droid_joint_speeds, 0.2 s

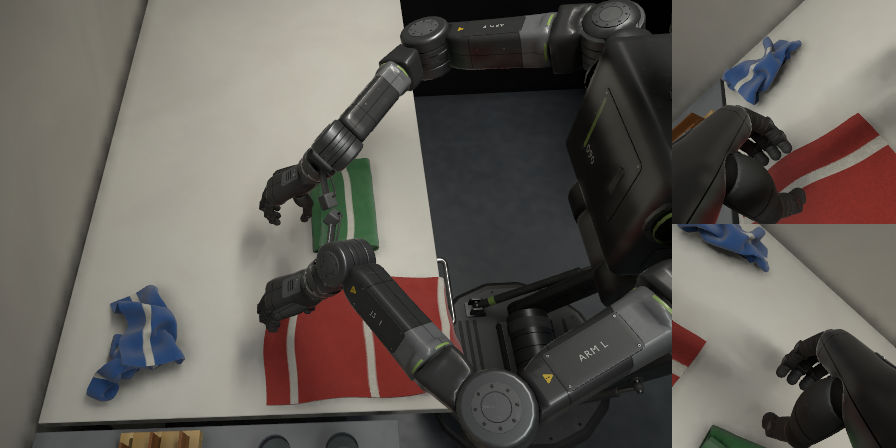R joints 70 26 -78 84 39 -70 61, 595 -99 893, 0 0 -100, 100 -1 0, 40, tips 15 19 124, 21 74 125, 4 74 125, -13 74 122, -28 77 109. L joints 74 28 -85 85 42 -67 64, 589 103 890, 0 0 -100, -100 1 0, 40, tips 15 -20 124, 21 -74 125, 4 -74 125, -12 -75 122, -27 -77 109. Torso joints 319. Base. Camera 483 540 1833, 2 -55 -84, -100 3 -4

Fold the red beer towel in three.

[0.07, -0.47, -0.13, -0.39, -0.12, 0.01, 0.15, 0.59, 0.000, 0.000, 0.000, 0.000, 0.000, 0.000, 0.000, 0.000, 0.000, 0.000, 0.000, 0.000, 0.000, 0.000, 0.000, -0.02, 0.33, -0.04, -0.02, 0.06, 0.33, -0.19, 0.58, 0.000, 0.000, 0.000, 0.000, 0.000, 0.000, 0.000, 0.000, 0.000, 0.000, 0.000, 0.000, 0.000, 0.000, 0.000, 0.000, 0.000, 0.000, 0.00]
